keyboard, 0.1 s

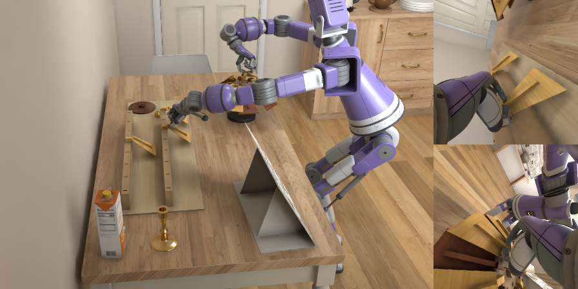R 149 954 2326, -8 86 -50, 99 0 -15, 0, tips 18 36 106, 19 55 108, 7 45 63, -10 43 56. L -199 1054 1976, -62 78 -5, 7 -1 -100, 5, tips 18 -32 106, 18 -61 108, 6 -43 74, -10 -40 67. Base. Camera 1147, 0 50 86, 100 -1 0

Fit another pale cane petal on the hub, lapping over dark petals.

R> f2 L> a1 f2 x5 thumb 0 -1 0 index 0 1 0
